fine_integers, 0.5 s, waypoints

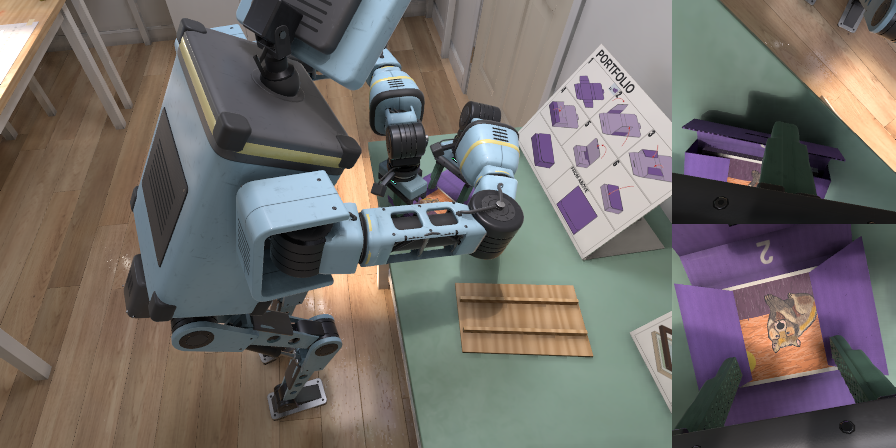R 485 -60 30, -33 -8 -94, -22 97 -1, 80. L 351 -75 55, -3 -2 -100, -22 98 -2, 0. Base. Camera -14 -711 918, 19 60 -78, 92 -38 -6
48547,-6004,2985,3148,-27767,629,7968,35114,-7538,5469,3412,-30946,337,0,0,0,0

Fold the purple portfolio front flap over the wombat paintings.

48469,-6097,2313,3151,-27733,614,7962,35732,-5790,4660,3727,-32499,1147,15,-6,2,0
